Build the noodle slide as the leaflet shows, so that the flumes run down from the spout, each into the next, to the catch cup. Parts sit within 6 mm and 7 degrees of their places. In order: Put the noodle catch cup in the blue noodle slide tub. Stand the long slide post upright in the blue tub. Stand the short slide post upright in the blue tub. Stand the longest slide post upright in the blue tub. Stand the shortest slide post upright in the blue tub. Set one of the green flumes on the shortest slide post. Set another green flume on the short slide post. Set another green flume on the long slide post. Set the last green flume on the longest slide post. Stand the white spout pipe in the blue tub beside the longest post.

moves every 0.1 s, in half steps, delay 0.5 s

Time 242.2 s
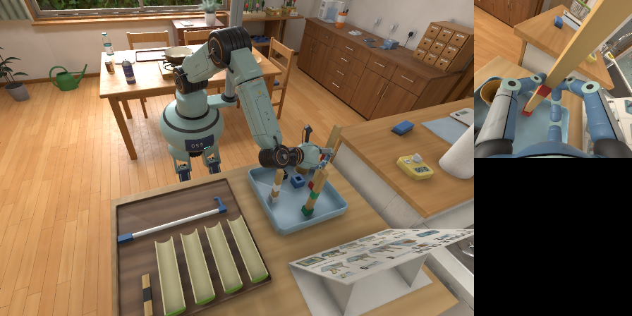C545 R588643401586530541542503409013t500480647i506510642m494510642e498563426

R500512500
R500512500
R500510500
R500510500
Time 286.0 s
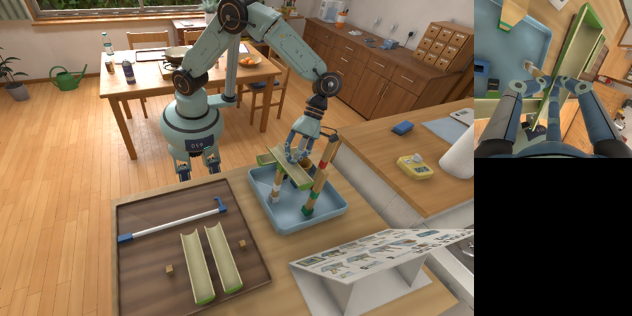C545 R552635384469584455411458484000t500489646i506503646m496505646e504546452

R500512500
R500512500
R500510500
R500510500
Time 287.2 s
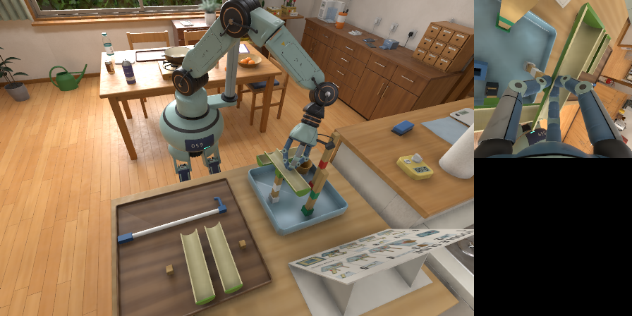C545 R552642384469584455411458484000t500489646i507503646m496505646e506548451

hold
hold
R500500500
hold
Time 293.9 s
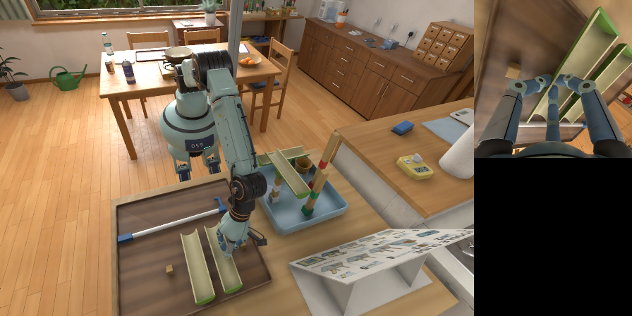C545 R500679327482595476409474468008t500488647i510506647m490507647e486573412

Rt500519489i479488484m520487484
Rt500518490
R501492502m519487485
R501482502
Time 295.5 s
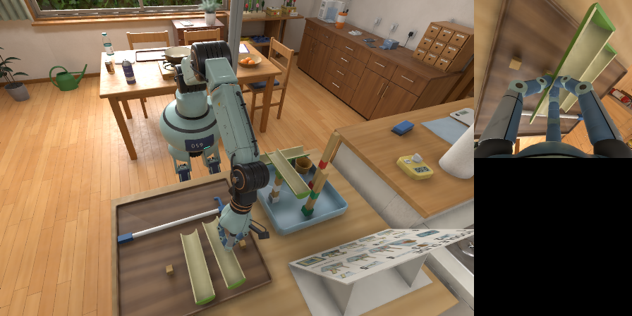C545 R500669327482595476409474468000t500490646i506504646m495505646e485569414

R520450497496482498500
R531434501496474498500
R543426507496466498500
R552426516496464498500
R559430525496464501500
R561434531497464500500
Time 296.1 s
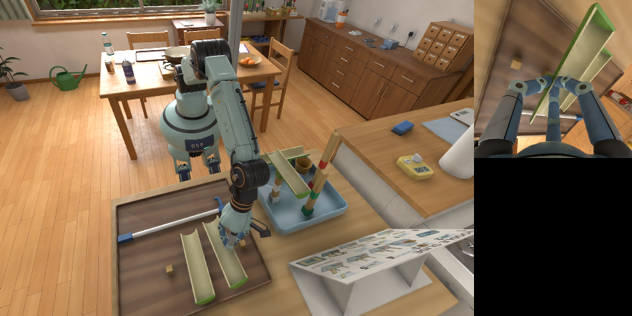C545 R502664327484595474410475463000t500490646i506504646m495505646e484565417

R562440535497462500500
R564442537497462500500
R568444539496464498500
R568448543494464499500
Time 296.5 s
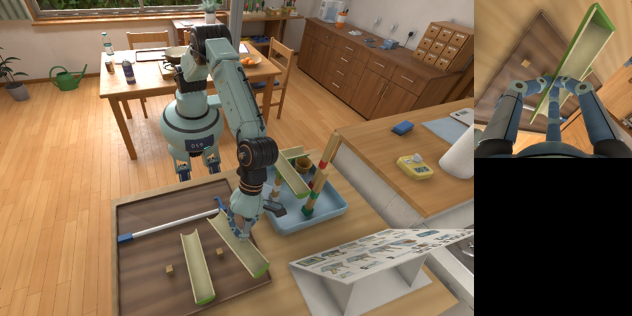C545 R511650328491595468420474446000t500490646i506504646m495505646e485559422

R570450545496464501500
R571452547496462501500
R570456549494462499500
R572456551496464498500
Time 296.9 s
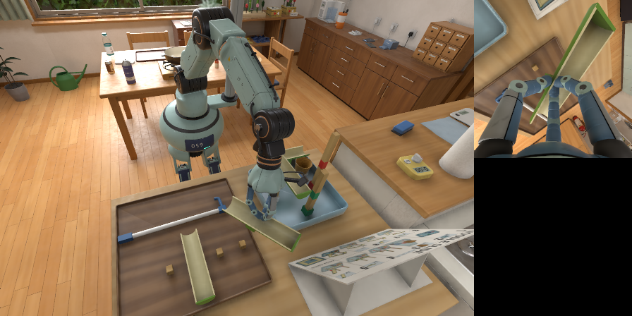C545 R527635336502593464441472424000t500490646i506504646m495505646e486549432

R571460554496464498500
R572462555494464499500
R572466558494464499500
R572468561494462499500
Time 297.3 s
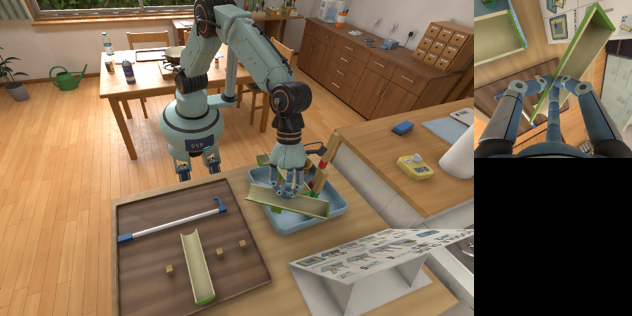C545 R543624346512592462465468412000t500490646i506504646m495505646e488544440

R569476563494462499500
R567488567497464500500
R549510564501470504500
R530530553503478508500
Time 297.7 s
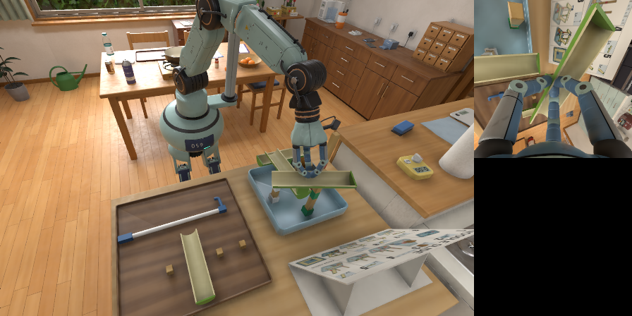C545 R559616358522590463490465407000t500490646i506504646m495505646e489541446

R514530532504488505500
R503522510
R498512501
hold
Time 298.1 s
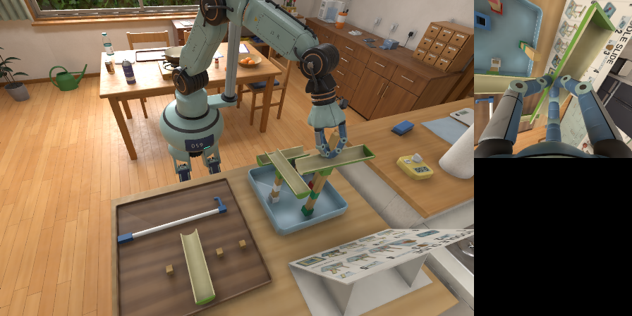C545 R573611371531589467513462409000t500490646i506504646m495505646e491540450

hold
hold
R502502499
R502508499499500498500
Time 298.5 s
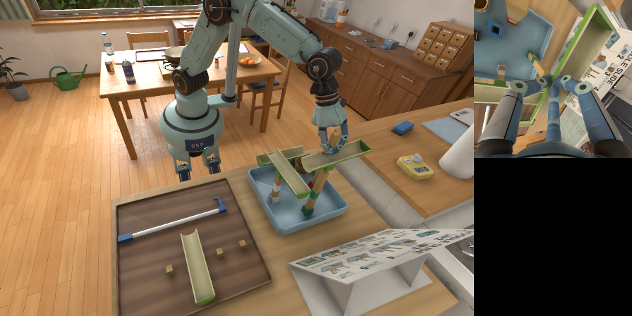C545 R577617378531591472524464410000t500490646i506504646m495505646e493541451

R501510502
R500510503
R500510500500500497500
R500512500
R500512500
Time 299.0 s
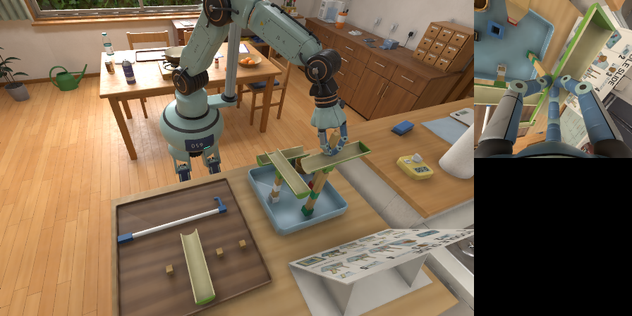C545 R577618378531591472524464410000t500490646i506504646m495505646e493541451

R500510500
R500510500
R499510498
R496510498
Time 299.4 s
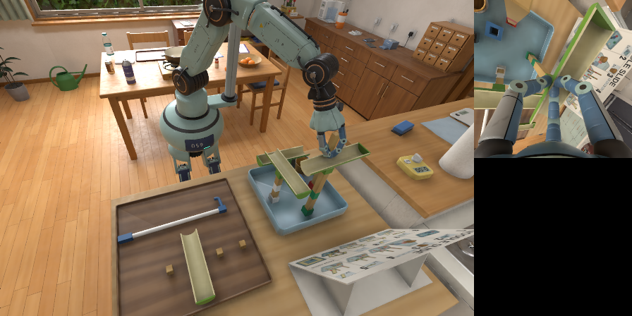C545 R577621378532590471523463410000t500490646i506504646m495505646e493541450

R494510499
R493508498
R493508498
R493508498
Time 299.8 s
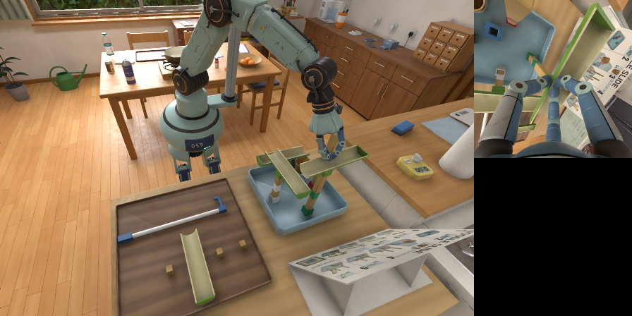C545 R577623378532590471523463410000t500490646i506504646m495505646e494541450

R497510500
R500510500
R500510500
hold
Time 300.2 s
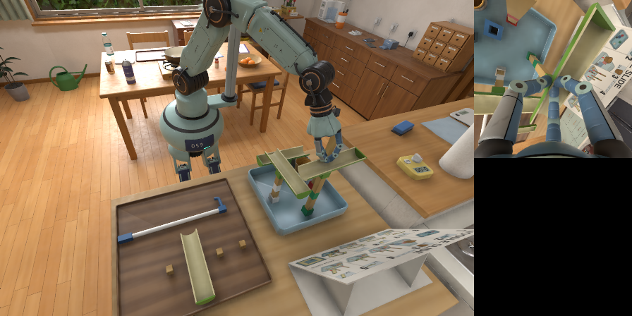C545 R576625378532590471523463410000t500490646i506504646m495505646e493541450

R500500500
hold
hold
hold
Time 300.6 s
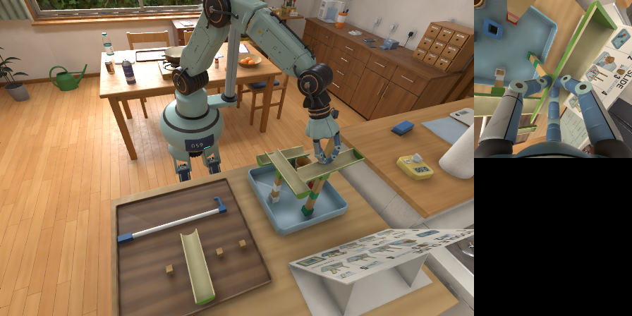C545 R576627378533590471523463410000t500490646i506504646m496505646e493541449

hold
hold
R506500501498500504500
R512500503496500505500
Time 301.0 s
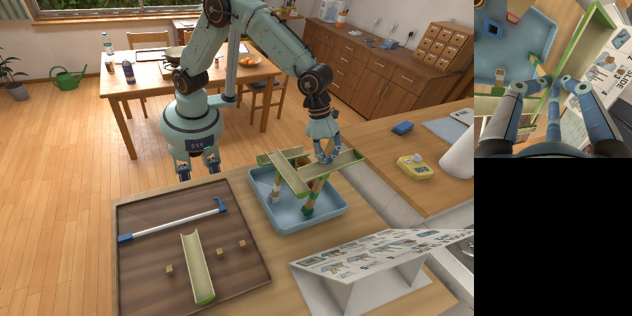C545 R576627378532590471523463410000t500490646i506504646m496505646e493541450

R514502505498500504500
R508502504t500513493i485491489m514490489
R504500502t500504498i494497497m505496497
Rt500499500i501500500m499500500
Rt500497500i503501500m497502500
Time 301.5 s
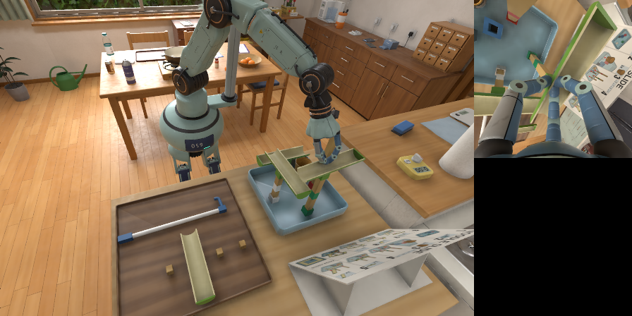C545 R577627378531590470524462410000t500490646i506504646m496505646e495542450

Rt500495500i504502500m496502500
Rt500489500i510505500m490505500
Rm490504500
Rt500496500
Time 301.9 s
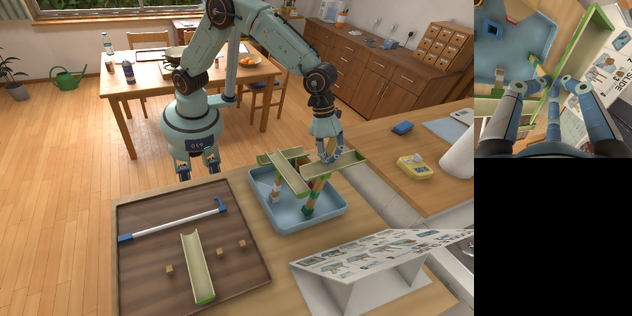C545 R578627379530591470524463411003t500488646i507505646m495506646e495542450

Rm495501501
hold
R498498501
R495488504
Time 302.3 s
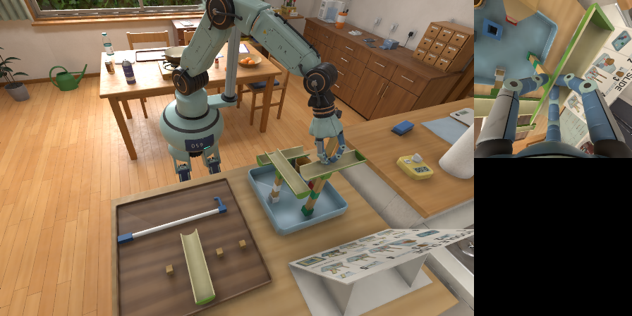C545 R578627379530591470524463411021t500479647i515509646m487509646e495542450

R490472507t500499500i501501500m499501500
R489450506499500498500
R486434498496504495500
R466442475494514492500i501500500
R444460452497526492500
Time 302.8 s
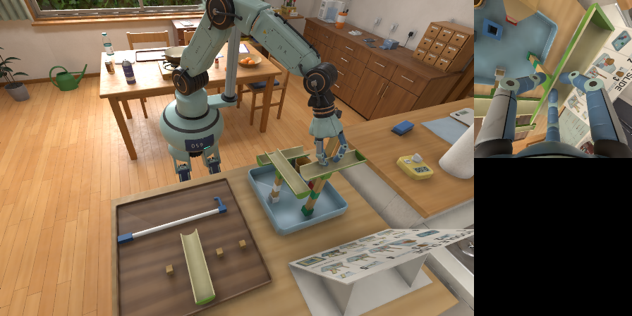C545 R578627379530591470524462411026t500479647i518510646m482510647e495542450

R426486443501532494500
R418510442503534498500
R416526446504534502500
R416534449504534502500
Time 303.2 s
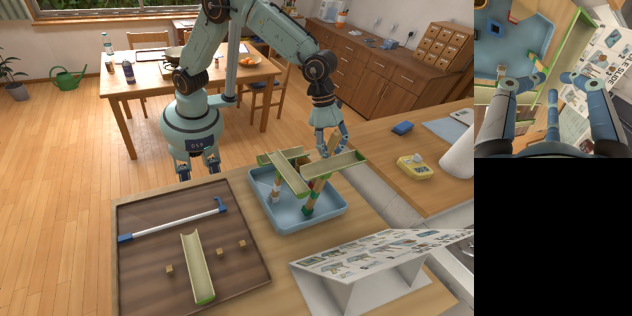C545 R575615379531589467521460411028t500478647i518511646m481511647e489537453

R418540452506532501500
R416544453507534502500
R419546456507534502500
R420546458506532501500
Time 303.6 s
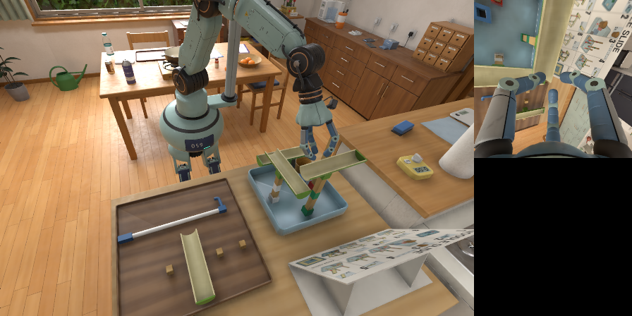C545 R558613367526588461498460408028t500478647i519511646m481511647e484536452

R419550456504534502500
R419552456504534502500
R421554459506534501500
R421554459504534499500
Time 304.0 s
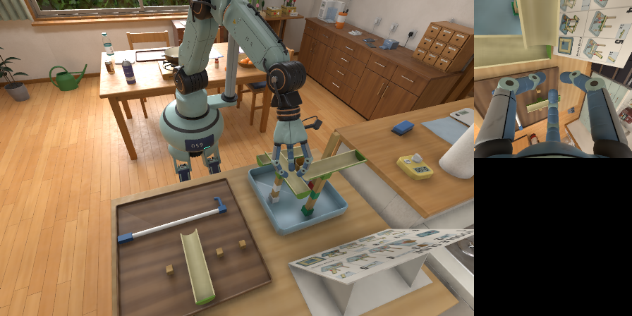C545 R539622356515591460475465410028t500478647i519511646m481511647e481538447

R426556459503534500500
R426558459503536500500
R427560457502536499500
R427562457499536498500
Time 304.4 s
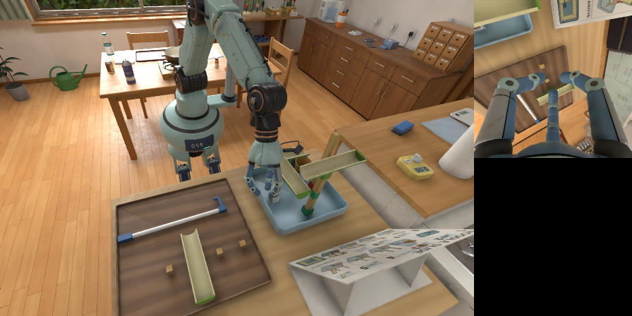C545 R523632348506592461456468416028t500478647i519511646m481511647e480540442

R433562458499536498500
R436564459498536497500
R444562460496536495500
R453556465496534495500
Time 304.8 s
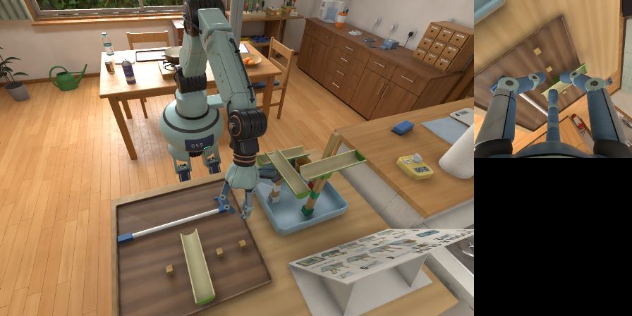C545 R506645339497593464435471430028t500478647i519511646m481511647e479546433

R472538476496524498500
R489520488496512498500
R496508498
R499504498500502500500
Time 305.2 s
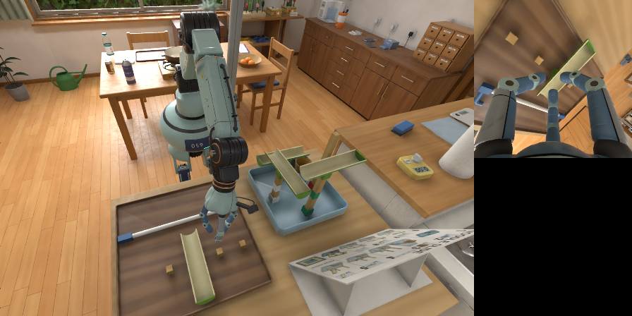C545 R490658330489593466418472451028t500478647i519511646m481511647e477555423

hold
hold
hold
hold
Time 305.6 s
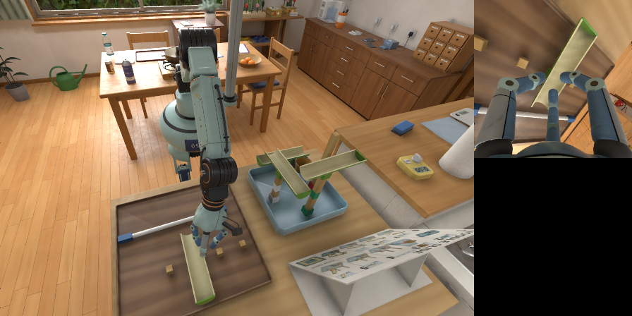C545 R483668324486593466409474468028t500478647i519511646m481511647e475561416

R496520495499500498500
R493538488
R492542486497498500500
R495534486
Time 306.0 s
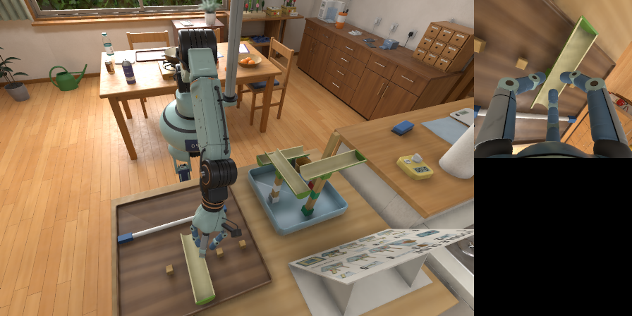C545 R483668324485593466409474468028t500478647i519511646m481511647e476562416

R497526492500500500500
R498520494
R499512496
hold
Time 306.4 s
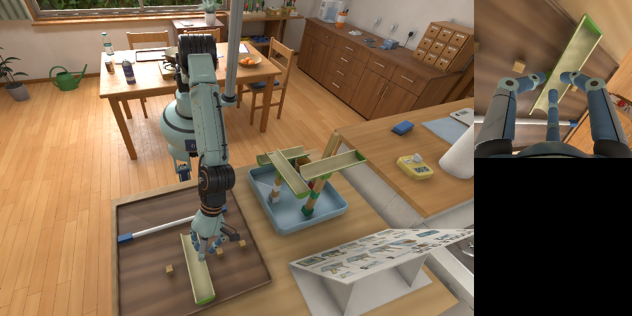C545 R482674322486593465409474468028t500478647i519511646m481511647e475566413

R500500500
Rt500505500i496498500m505497500
hold
Rt500505500i496498500
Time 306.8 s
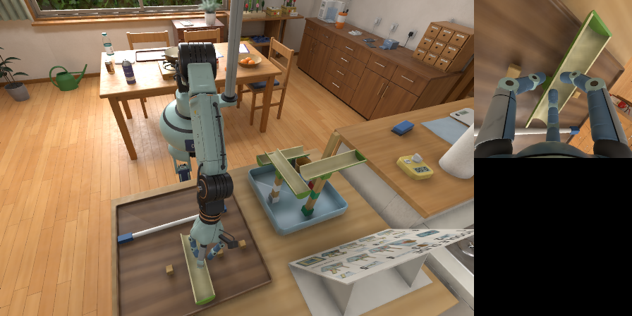C545 R481679321486593465409474468028t500478647i519511646m481511647e475569411

Rt500505500i496498500m505497500
Rt500505500i496498500m505497500
Rt500505500i496498500m505497500
Rt500505500i496497500m505496499
Rt500501500i496497500m505496499
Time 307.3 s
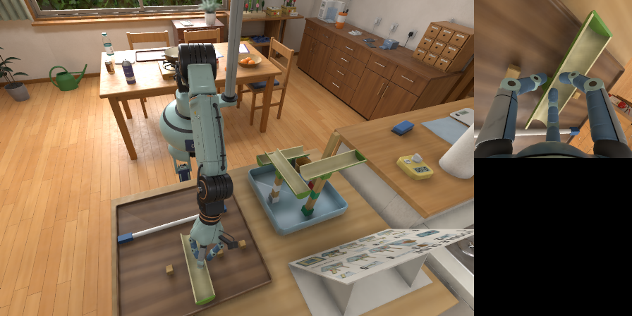C545 R481679321486593465409474468020t500482647i516509647m485509647e475569411

Ri496497500m505495499
Rt500499499i495497500m505495499
Ri495497499
Rt500503499i498499499m502497498
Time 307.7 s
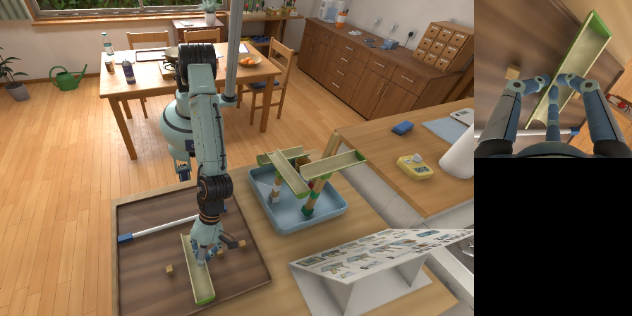C545 R481679321486593465409474468011t500487647i512507647m489507647e475569411

Rt500510496i491495494m509493493
Rt500516492i483491488m517488487
R500498500t500519490i479488484m521486483
R500492500t500517490m520486484
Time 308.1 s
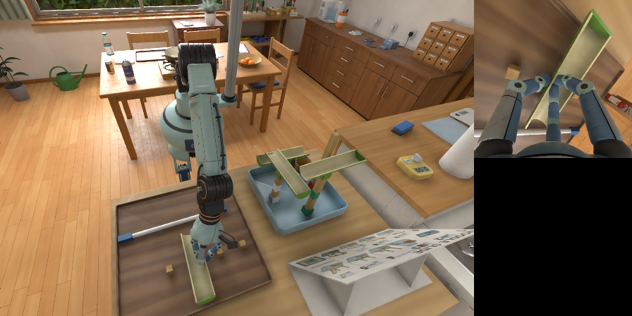C545 R481679321486593465409474468005t500486647i508504647m494506648e475569411

R500482500
R502472499
R502466499
R503468500
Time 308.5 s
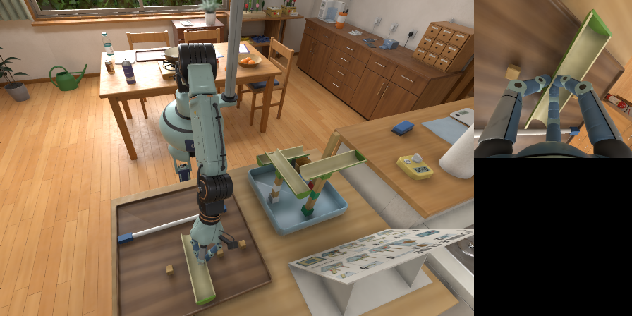C545 R481679321486593465409474468002t500488646i506504646m495505646e475569411

R501472502
R500478500
R499486498
hold
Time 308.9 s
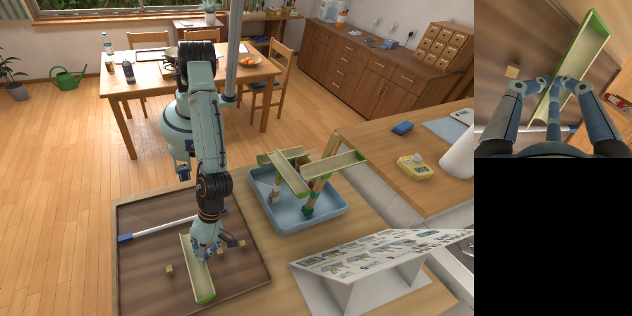C545 R481674321486593465409474468001t500489646i506504646m496505646e475566413

hold
hold
R501488502501496502500
R504472502502490503500
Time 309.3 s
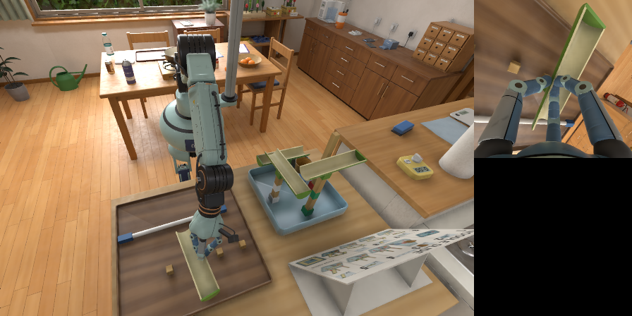C545 R481669321486593465409474468000t500489646i507503646m496505646e475564414

R511450504502482503500
R519432505504474505500
R538418506506464508500
R557410509508456507500
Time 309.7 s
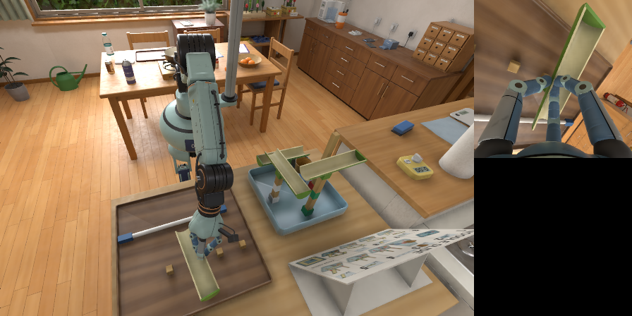C545 R481669321486593465409474468000t500489646i507503646m496505646e475564414

R571410514506452505500
R581418517505450504500
R585428518507450502500
R590432522506448501500
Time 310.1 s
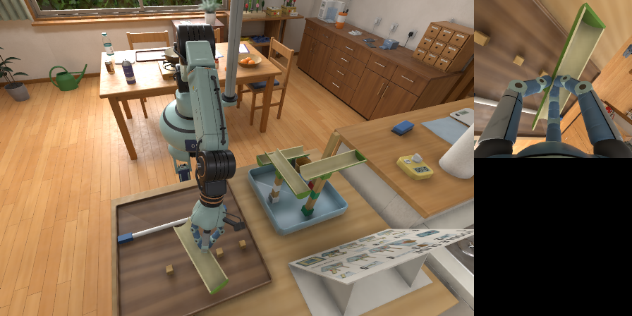C545 R485656321488593465416472453000t500489646i507503646m496505646e474559418

R593440527504448502500
R593446530503450500500
R594448534503450498500
R594452537503448498500
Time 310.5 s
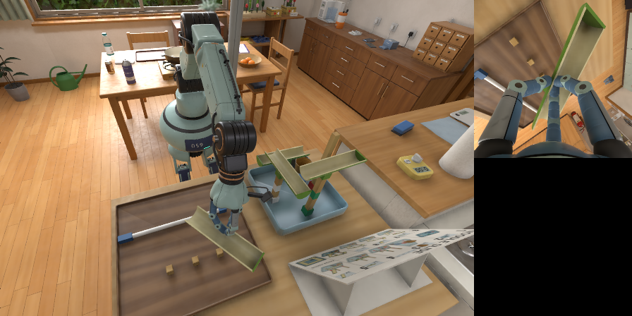C545 R504636325498595468444472422000t500489646i507503646m496505646e478553425

R592456541503448498500
R588460543502450499500
R586462547502450499500
R584464551502450496500
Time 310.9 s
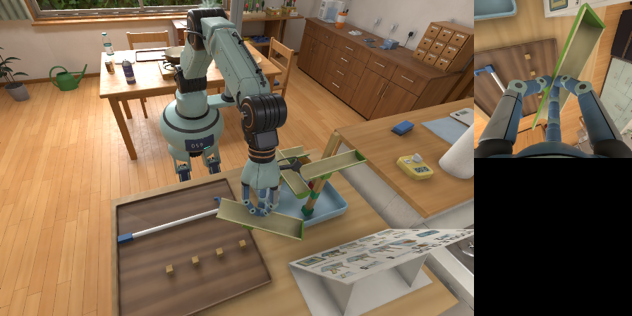C545 R525623332510595472478474406000t500489646i507503646m496505646e483552428

R580468555502450496500
R576470557502448496500
R573474560502450496500
R569476561501450494500
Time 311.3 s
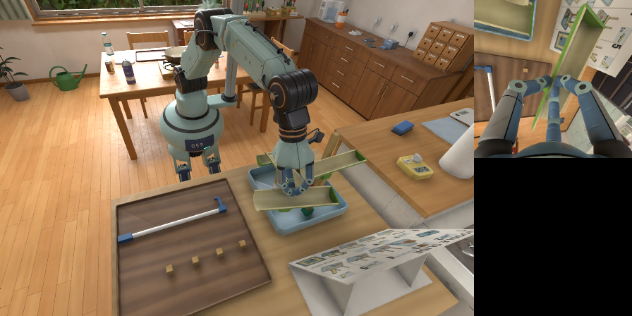C545 R545614342520596479516476404000t500489646i507503646m496505646e489553430

R564476564501448494500
R557478565502450493500
R553482566502450493500
R547484568504448495500
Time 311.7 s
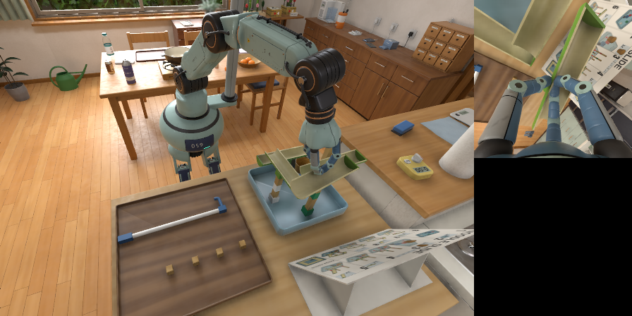C545 R562608354528595489550476417000t500489646i507503646m496505646e495554432

R539488568504450495500
R534490567505450494500
R525492566505450494500
R518496567507450492500
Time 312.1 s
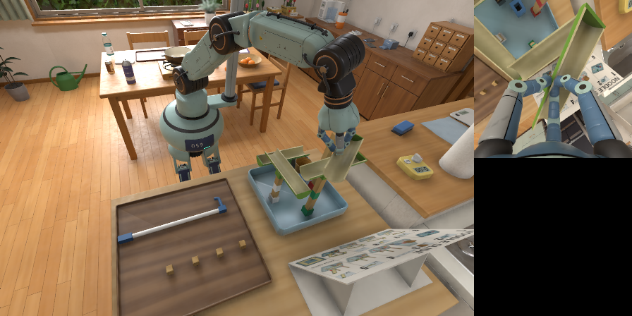C545 R576603369534594502577474442000t500489646i507503646m496505646e499556434

R510498566508450491500
R503500563510452493500
R493502560512452493500
R488506554514456492500
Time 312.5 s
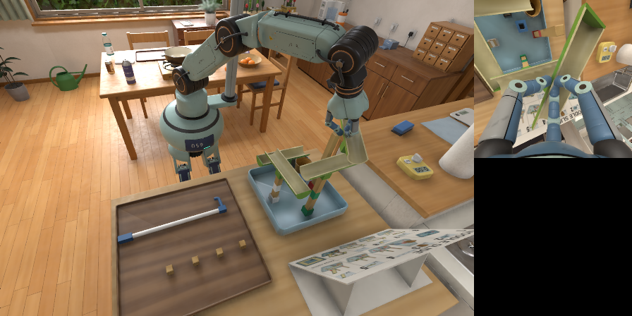C545 R583601384534592518592471474000t500489646i507503646m496505646e503557435

R490510533508472494500
R496514511
R500510500
hold
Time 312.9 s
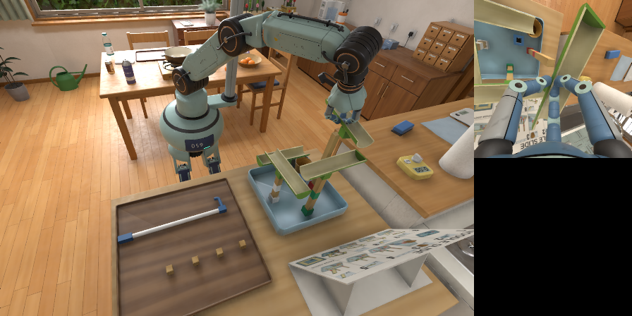C545 R584600397530589533594467503000t500489646i507503646m496505646e505557437

hold
hold
R498502501
R498506501501500502500
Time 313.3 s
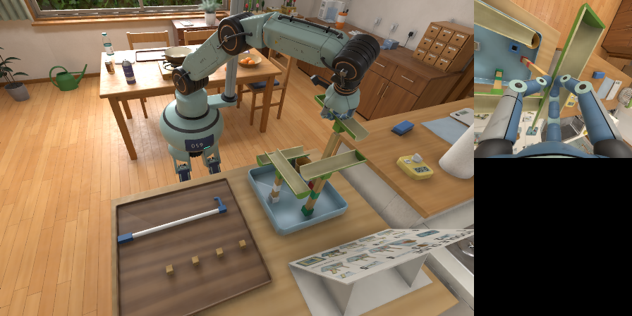C545 R583603403526587542592464517000t500489646i507503646m496505646e505557437

R498508501
R498510501
R498510501
R498510501
R500510500
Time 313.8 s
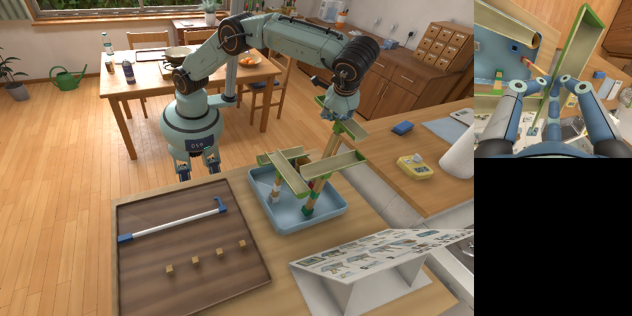C545 R583603403526587542592464517000t500489646i507503646m496505646e505556437

R500512500
R500512500
R500510497
R502508496
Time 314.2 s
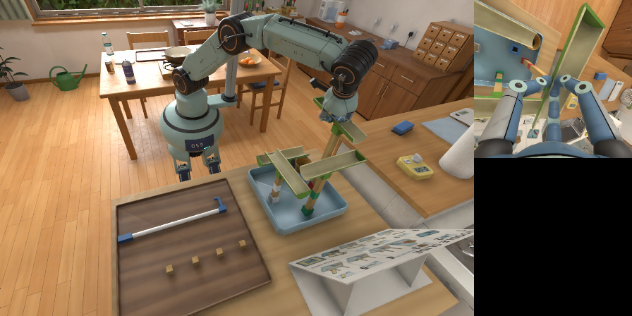C545 R582606403526587543592464517000t500489646i507503646m496505646e504556438

R504508495
R502510493
R501510494
R502508496
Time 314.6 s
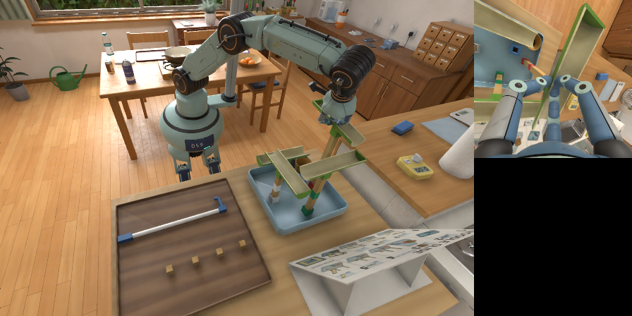C545 R582608403526587543592464517000t500489646i507503646m496505646e504556438

R500510497
R499510498
R500508500
R500504500
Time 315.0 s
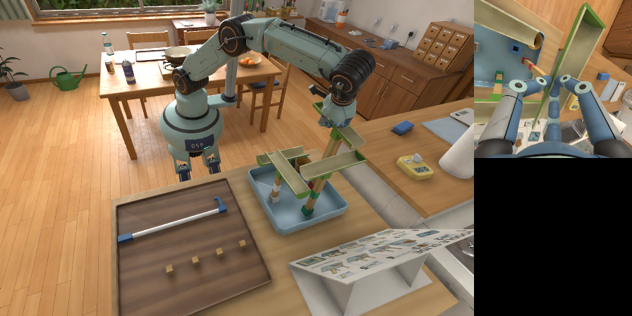C545 R583610402526587543592464517000t500489646i507503646m496505646e505557437

hold
hold
R499504506497500500500
R497504512496500498500
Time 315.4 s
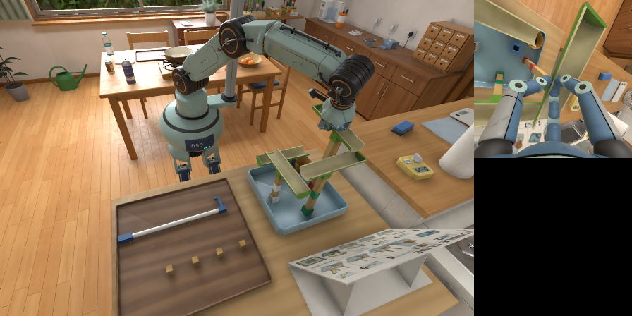C545 R583612402526587543592464517000t500489646i507503646m497505646e505558436

R495504514496500498500
R497504510497500500500t500512494i484491490m514489490
Rt500504498i494497497m505496497
Rt500499500i501500500m499500500
